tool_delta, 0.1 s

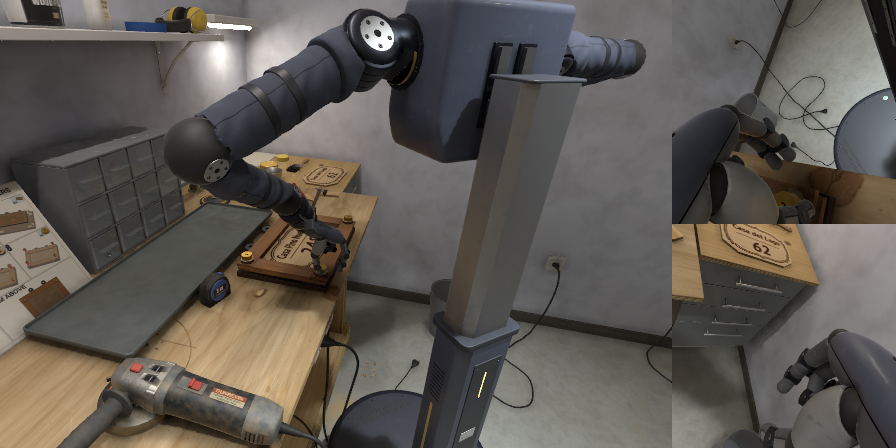R 473 338 1340, 0 100 0, -60 0 80, 18, tips 15 24 125, 15 69 126, 6 44 74, -9 40 66, -21 39 60. L 2 518 794, 0 100 -1, -90 0 -43, 38, tips 20 -21 124, 23 -74 126, 6 -74 125, -10 -40 66, -22 -39 59. Base. Camera 586, 2 45 90, 100 -4 0

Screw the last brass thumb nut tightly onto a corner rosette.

R500501500500500500501t500500500i500499500m500500500l500500499 L494513500500500500503t497503500i500500500m500500500r500500500l500500500 B500500500
